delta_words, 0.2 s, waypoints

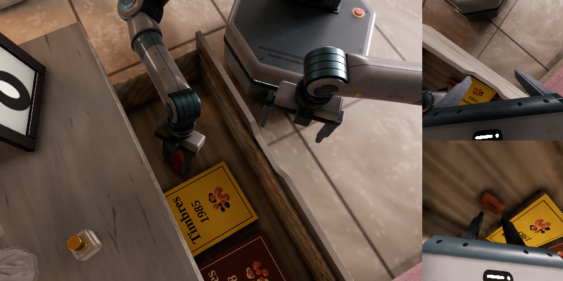R -102 970 287, -15 95 -27, 88 0 -48, 53. L 200 766 318, 0 100 0, 95 0 -30, 128. Camera 1025, 0 94 35, 100 0 0

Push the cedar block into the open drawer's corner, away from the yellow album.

R left 2 down 22 near 6 ccw 1 L right 0 tipaway 0
